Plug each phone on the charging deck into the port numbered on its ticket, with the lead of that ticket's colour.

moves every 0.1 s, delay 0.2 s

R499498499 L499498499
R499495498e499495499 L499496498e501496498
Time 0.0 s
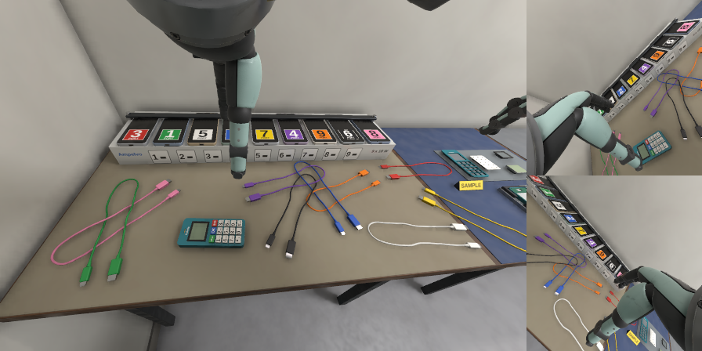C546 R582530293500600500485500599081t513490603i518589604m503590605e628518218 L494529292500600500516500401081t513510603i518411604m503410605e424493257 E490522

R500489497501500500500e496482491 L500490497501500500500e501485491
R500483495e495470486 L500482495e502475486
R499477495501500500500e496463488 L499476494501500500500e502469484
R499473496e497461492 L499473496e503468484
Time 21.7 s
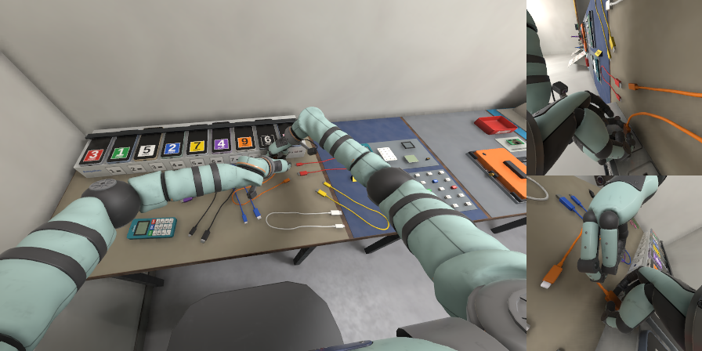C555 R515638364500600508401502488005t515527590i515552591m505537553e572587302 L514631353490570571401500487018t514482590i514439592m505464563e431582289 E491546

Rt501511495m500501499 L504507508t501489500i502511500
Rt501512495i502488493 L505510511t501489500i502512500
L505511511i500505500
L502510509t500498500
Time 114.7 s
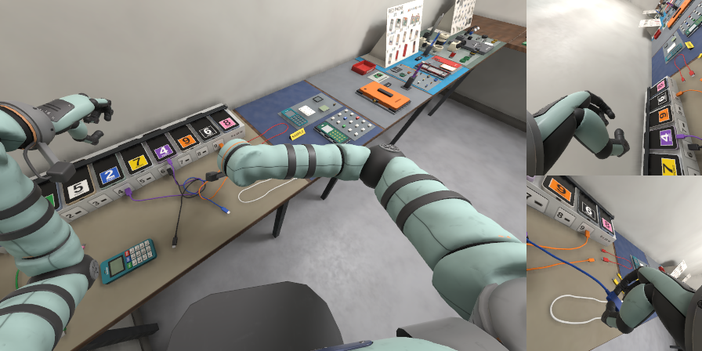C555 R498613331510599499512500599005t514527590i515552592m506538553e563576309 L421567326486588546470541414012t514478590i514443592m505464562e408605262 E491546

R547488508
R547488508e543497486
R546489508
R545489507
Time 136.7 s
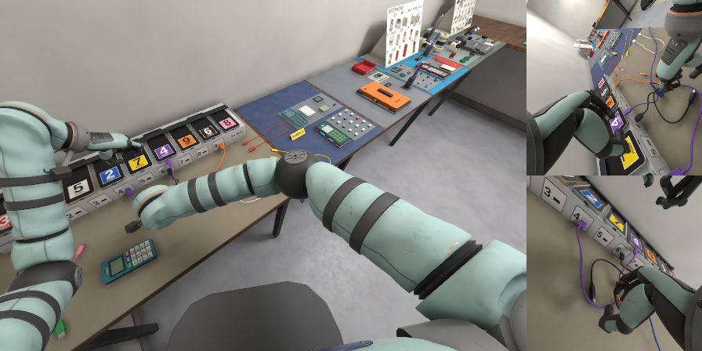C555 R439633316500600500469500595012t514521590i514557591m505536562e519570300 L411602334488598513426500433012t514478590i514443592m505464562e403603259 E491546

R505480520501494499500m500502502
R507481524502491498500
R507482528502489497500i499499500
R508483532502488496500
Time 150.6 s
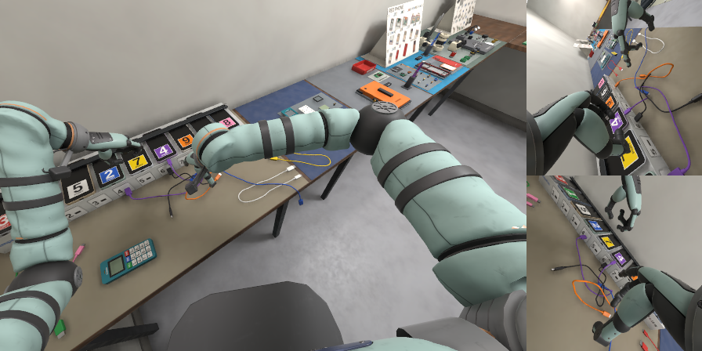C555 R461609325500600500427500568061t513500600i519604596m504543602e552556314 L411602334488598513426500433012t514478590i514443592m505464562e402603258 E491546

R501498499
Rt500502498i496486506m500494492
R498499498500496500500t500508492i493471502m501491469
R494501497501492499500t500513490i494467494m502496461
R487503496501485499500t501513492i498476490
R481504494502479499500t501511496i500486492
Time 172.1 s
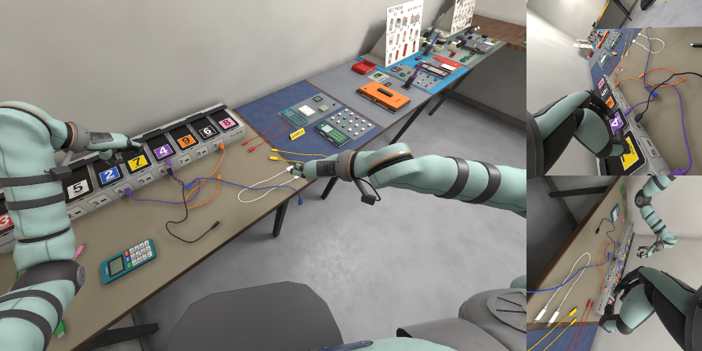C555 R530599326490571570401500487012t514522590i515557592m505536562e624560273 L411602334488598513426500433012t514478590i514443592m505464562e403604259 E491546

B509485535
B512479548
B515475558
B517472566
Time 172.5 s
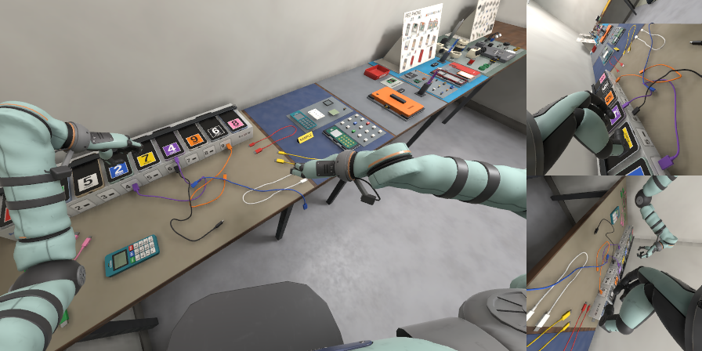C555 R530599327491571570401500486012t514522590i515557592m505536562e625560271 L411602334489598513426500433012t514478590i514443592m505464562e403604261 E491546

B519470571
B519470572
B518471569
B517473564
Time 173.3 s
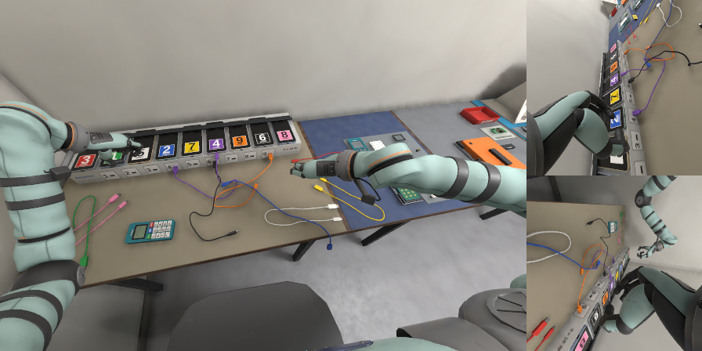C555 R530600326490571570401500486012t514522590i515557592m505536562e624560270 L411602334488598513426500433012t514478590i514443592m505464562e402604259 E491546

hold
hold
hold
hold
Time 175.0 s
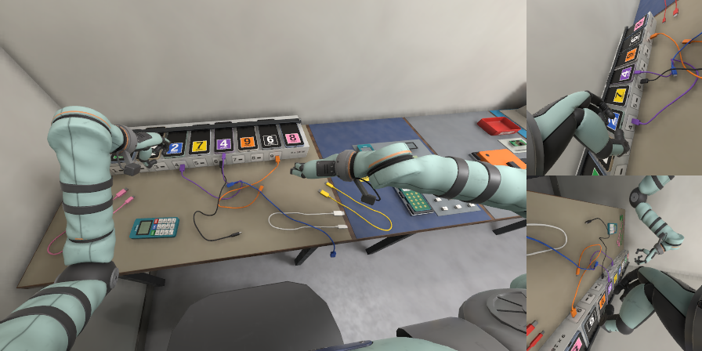C555 R530599326490571570401500487012t514522590i515557592m505536562e624560273 L434603335485599505463500407012t514478590i514443592m505464562e418610262 E491546

L555501504500467498500e538490520
L553501504501467498500e554492515
L551502503501469498500e556491511
L543506501501475498500e540489508
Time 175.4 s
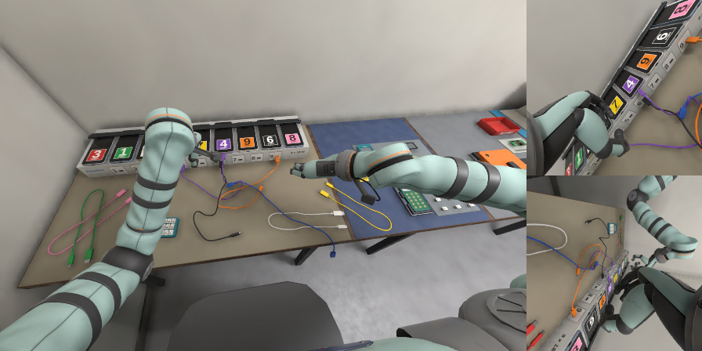C555 R530600326490571570401500487012t514522590i515557592m505536562e624560273 L459604337487599498513499401012t514478590i514443592m505464562e435608269 E491546

L532511500501481499500e522490505
L518516500501488499500e503495504
L507520500501495499500e489499504
L501521500500498499500e482500504
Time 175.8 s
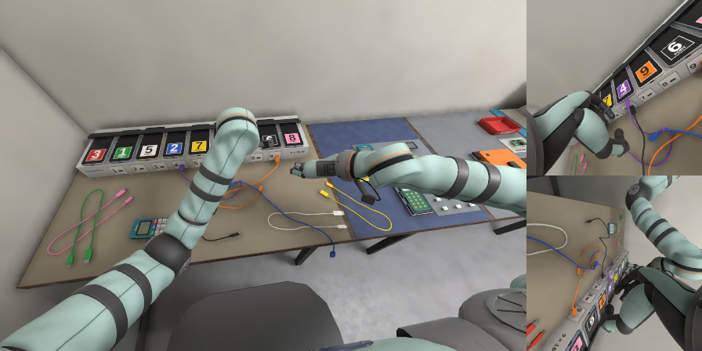C555 R530600326490571570401500487012t514522590i515557592m505536562e623560273 L478607338490599494550500413012t514478590i514443592m505464562e453604272 E491546

L499518499e483499503
L499512498
L500507498
hold
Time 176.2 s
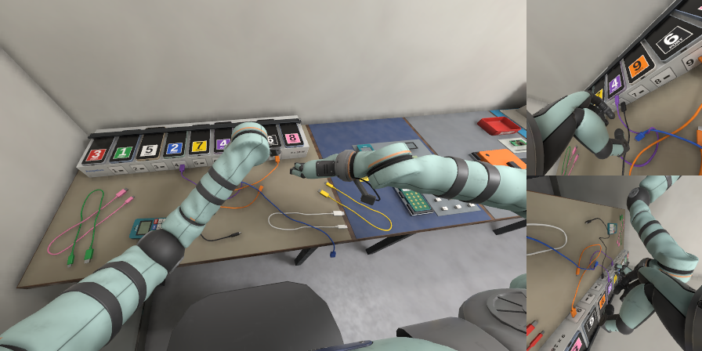C555 R530600326490571570401500486012t514522590i515557592m505536562e624560273 L480616338490599494554500416012t514478590i514443592m505464562e448604273 E491546

L499500499
hold
hold
L499498499
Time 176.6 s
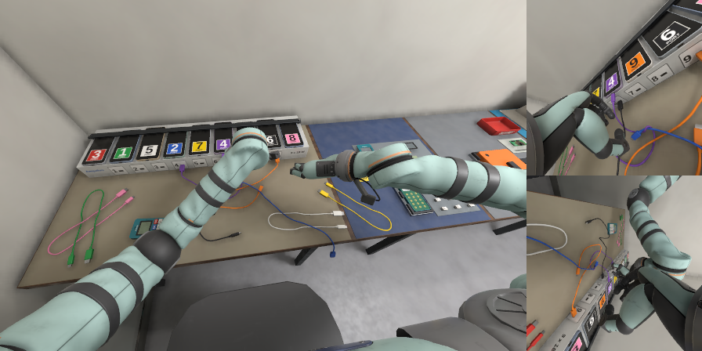C555 R530600326490571570401500486012t514522590i515557592m505536562e624560273 L480619338491599494554500416012t514478590i514443592m505464562e447604273 E491546

hold
L499498499
L498498499
hold
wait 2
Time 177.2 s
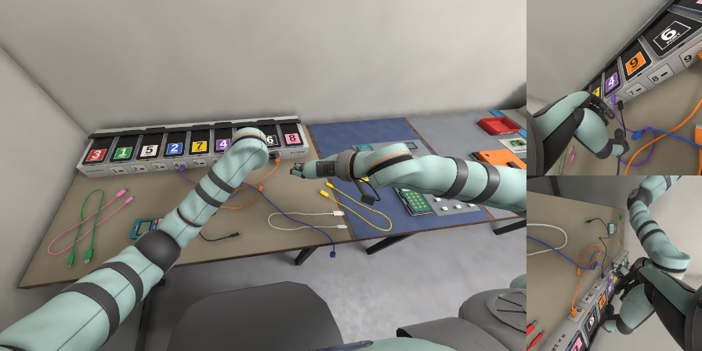C555 R530600326490571570401500486012t514522590i515557592m505536562e624560273 L480619338491599494554500416012t514478590i514443592m505464562e446604273 E491546

L498502499504502500500t500501500i500499500
L497508498508504501500
L494515497512506501500
L493521497516507501500
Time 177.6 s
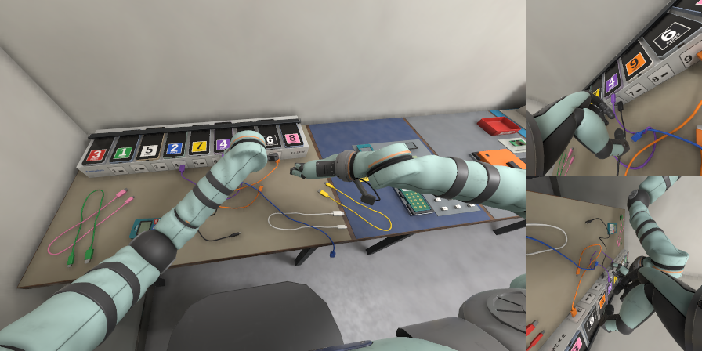C555 R530600326490571570401500486012t514522590i515557592m505536562e624560273 L479620339490600498552504415013t514478590i514443592m505464562e444604273 E491546

L492524497519508501500e457496498
L492525497519508500500e461495497
L493524497516507500500e471496496
L495521498513505499500
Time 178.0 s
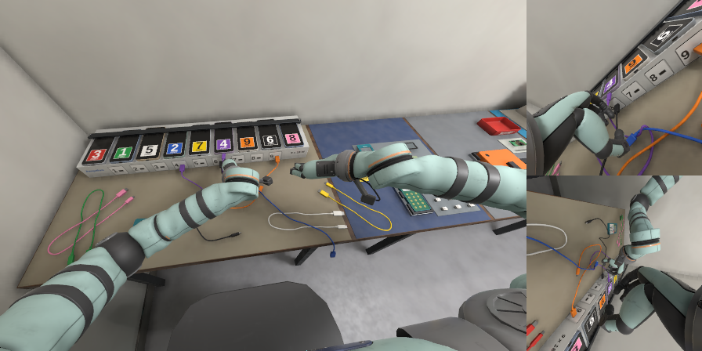C555 R530600326490571570401500486012t514522590i515557592m505536562e624560273 L477630339489596525543527414013t514479590i514442592m505464562e428605272 E491546

L496516498508503499500
L498512498
L499508499501500500500
L499504500
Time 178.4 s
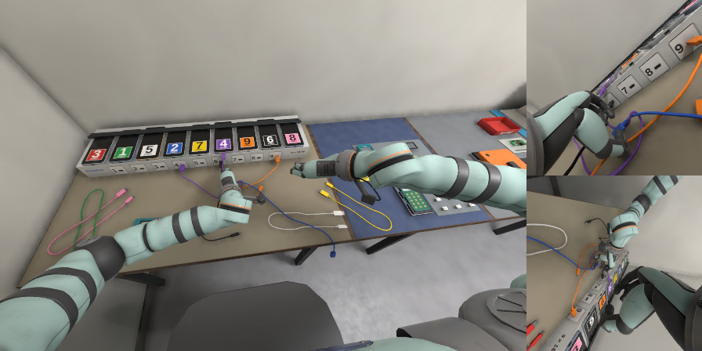C555 R530599326490571570401500486012t514522590i515557592m505536562e624560273 L475638338492591540537540416013t514479590i514442592m505464562e419604270 E491546

hold
L499501500
hold
hold
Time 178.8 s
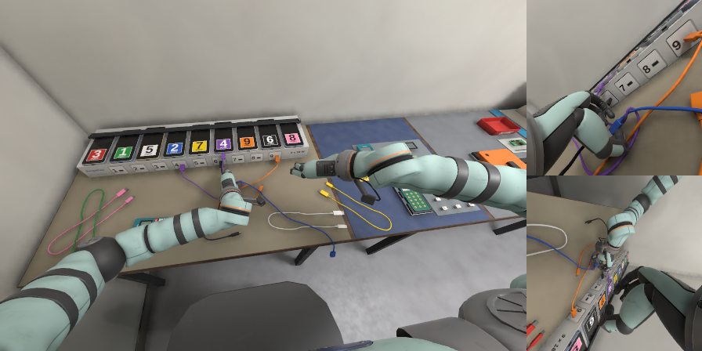C555 R530599327490571570401500486012t514522590i515557592m505536562e624560274 L475640339492591541537541416013t514479590i514442592m505464562e419604270 E491546

Lt500500501
L499501500
L499502500
L499503501
hold
L498503501
Lt501501500
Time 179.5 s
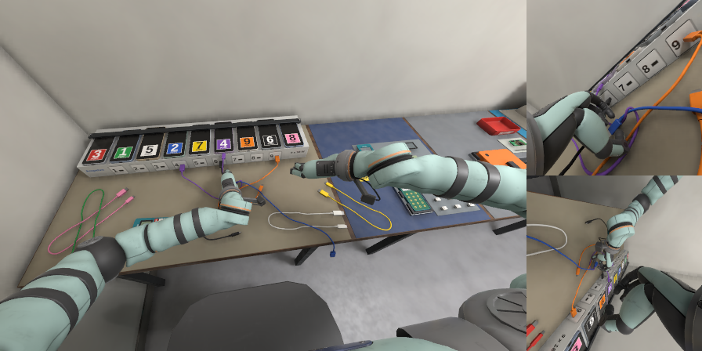C555 R530599327490571570401500486012t514522590i515557592m505536562e624560274 L475640339493591540537540416013t514479591i514442592m505464562e419604270 E491546

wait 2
Lt501495500i501505500
hold
Li501505500
Li500505500
Li500505500
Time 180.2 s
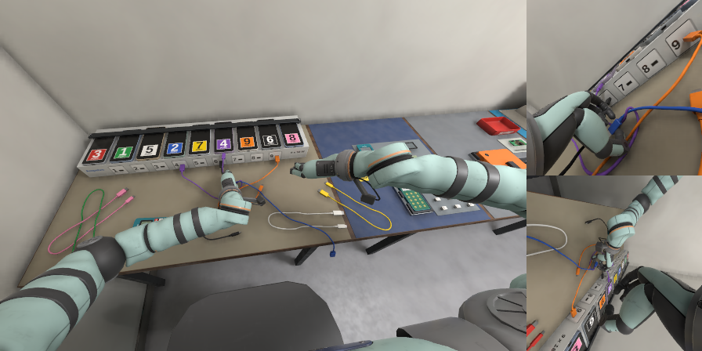C555 R530599327490571570401500486012t514522590i515557592m505536562e624560274 L475641339493591540537540416011t514478591i515445592m505464562e419604270 E491546

L498503502i500505500
Lt501495499i501505500
Lt501494499i501505500
Li501505499
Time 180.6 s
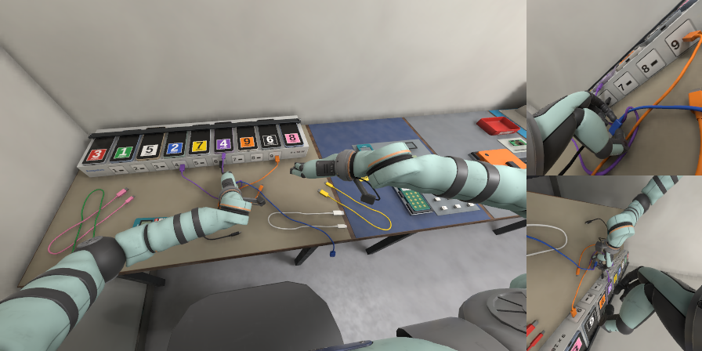C555 R530599327490571570401500486012t514522590i515557592m505536562e624560274 L475641339493591540537540416008t514478591i515451592m505464562e419604270 E491546

Lt501495499i500500499
Lt501498499i500502499
Lt501495498i501505498m500500499
L499501501t501494497i501507497m500500497
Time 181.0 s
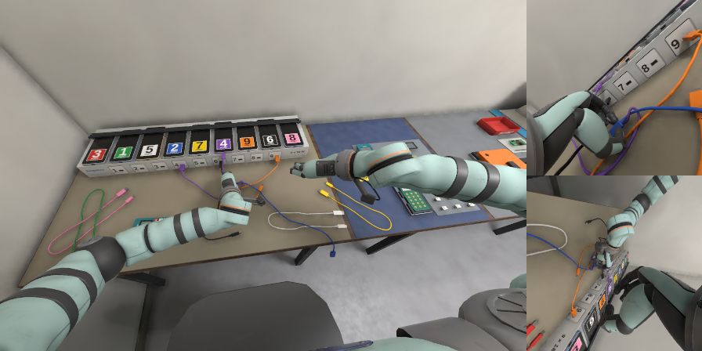C555 R530599327490571570401500486012t514522590i515557592m505536562e624560274 L475641339493591540537540416004t514475591i516454592m505464562e419604270 E491546

L500500501t501493497i501507496
L503498503t501492497i501508496m500500497
L507496504t502491496m500500497
L510493504i502509496e509497507
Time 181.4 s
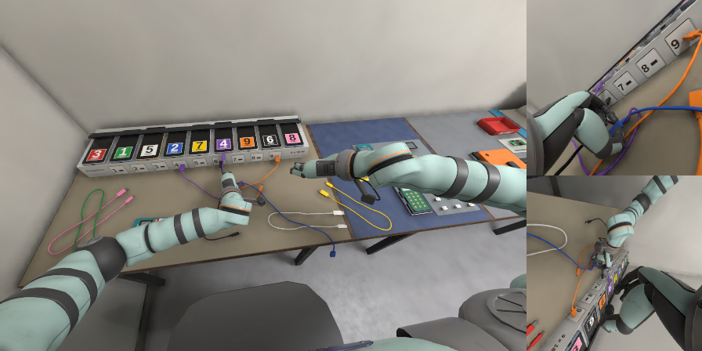C555 R530599327490571570401500486012t514522590i515557592m505536562e624560274 L475641339493591540537540416003t514475591i516455592m505463560e419604270 E491546

L511490503
L510485503t502490495i502509495m500500497
L506480502
L503475501497501500500
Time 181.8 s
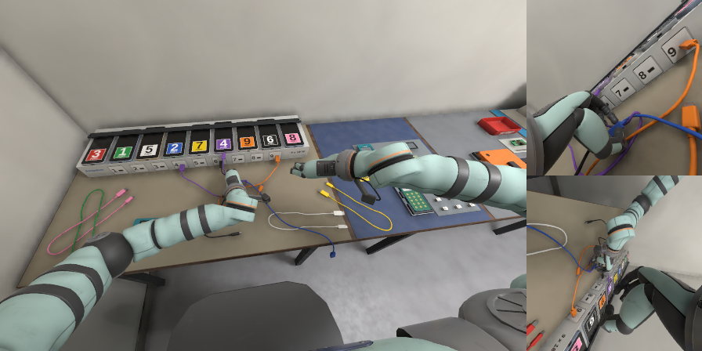C555 R530599326490571570401500487012t514522590i515557592m505536562e624560273 L480639341492591541537541416003t514475592i516456592m506463557e423604272 E491546

L501471500491501500500t502489495m500500498e504492508
L500469501483500501500e511491511
L499467503475499501500e523491513
L499472502474500501500m500499499e528493512
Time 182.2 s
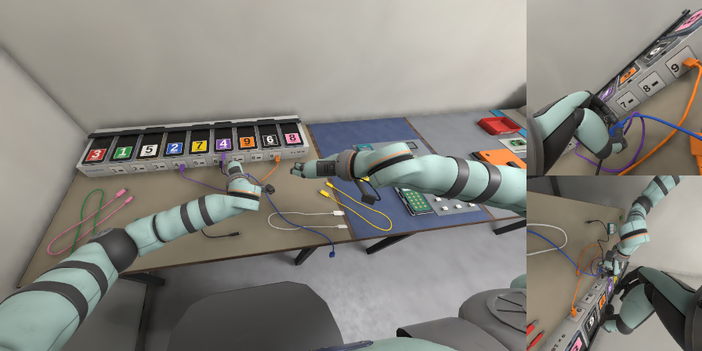C555 R530599326490571570401500486012t514522590i515557592m505536562e624560273 L481629341492593535537535414003t514475592i516456592m506463555e425602274 E491546

L500479501480500501500e523491512
L499487500488499501500e513491510
L499493499495499500500
L499497499499500500500
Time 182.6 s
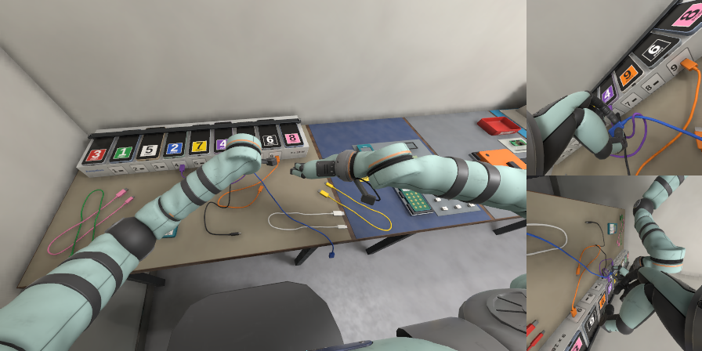C555 R530600326490571570401500487012t514522590i515557592m505536562e624560273 L481618342490600501537504407003t514475592i516456592m506463553e435599279 E491546

hold
hold
hold
hold
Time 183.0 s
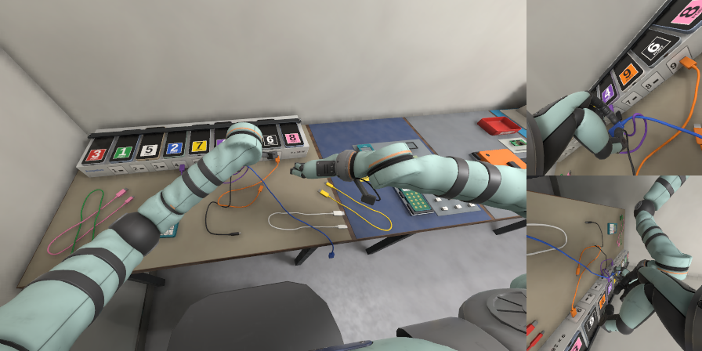C555 R530599326490571570401500486012t514522590i515557592m505536562e624560273 L481616342490599496537500407003t514475592i516456592m506462553e437597280 E491546

hold
L496498498
L492498497e489497501
L486497496500501500500
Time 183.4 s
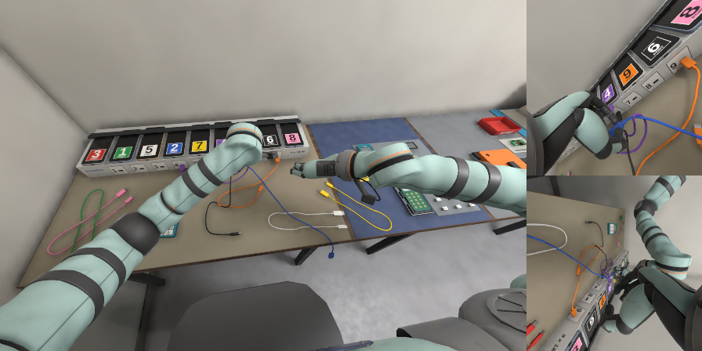C555 R530599326490571570401500486012t514522590i515557592m505536562e624560273 L481617342490599496537500407003t514475592i516456592m506462553e436597280 E491546

L480497495500502500500
L476497494500503500500
L473497493500503500500
L471496493500503500500
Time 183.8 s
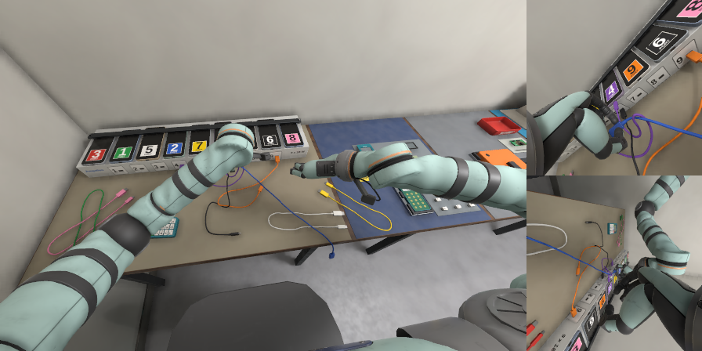C555 R530599326490571570401500486012t514522590i515557592m505536562e624560273 L476616341490599497535501406003t514475592i516456592m506462553e430598279 E491546

L471496494499502500500e473498492
L472496494499502500500
L472497494500503500500
L471498494500503500500
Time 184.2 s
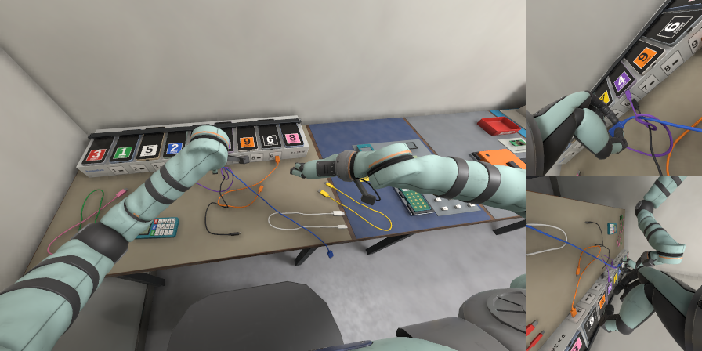C555 R530599326490571570401500486012t514522590i515557592m505536562e624560273 L464615338490599497531500405003t514475592i516456592m506462553e419598275 E491546

L471498494500503500500
L472499494500504500500
L472500494500504500500
L471501495500504500500
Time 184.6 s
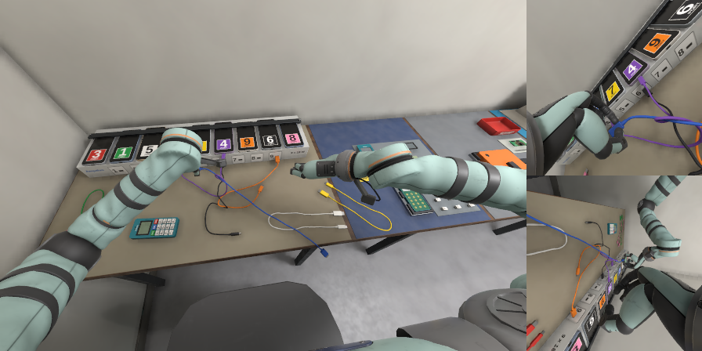C555 R530600326490571570401500486012t514522590i515557592m505536562e624560273 L451615336490599497527500404003t514475592i516456592m506462553e408598270 E491546

L471502495500504500500
L472503495500505500500
L472502495500505500500
L471502495500505500500
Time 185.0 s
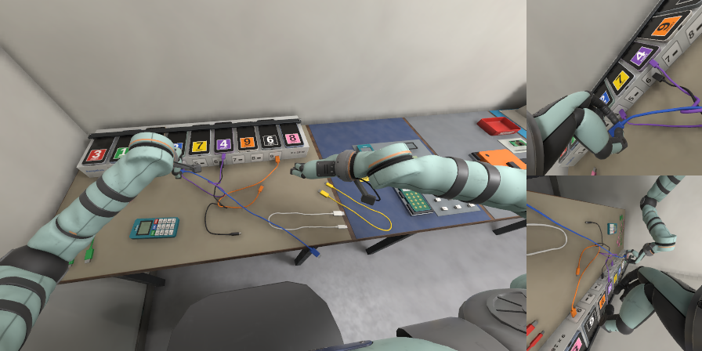C555 R530600326490571570401500486012t514522590i515557592m505536562e624560273 L439616334489599498520500402003t514475592i516456592m506462553e397596263 E491546

L471502495500505500500
L472502495500504500500
L473503495500504500500
L475502496500504500500
